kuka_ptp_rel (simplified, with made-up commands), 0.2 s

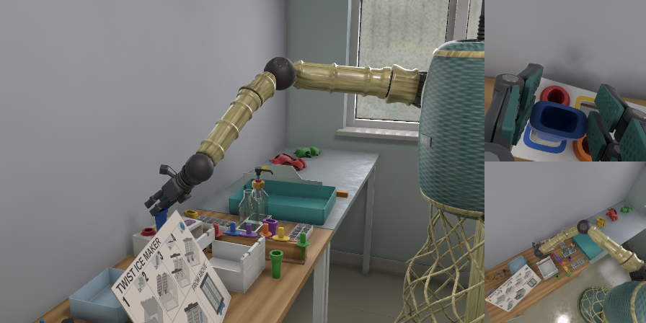R joints 99 19 50 76 55 68 114, 1005 -195 994, 58 -49 -65, -64 -77 1, 54. Torso joints 788. Camera 908 1300 1545, -12 -96 -27, -99 12 -1

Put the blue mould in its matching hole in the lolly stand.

PTP_REL {A1 -1.41, A2 -0.47, A3 -0.33, A4 -0.92, A5 -0.84, A6 -0.59, A7 0.87}
GRIP(49.7)
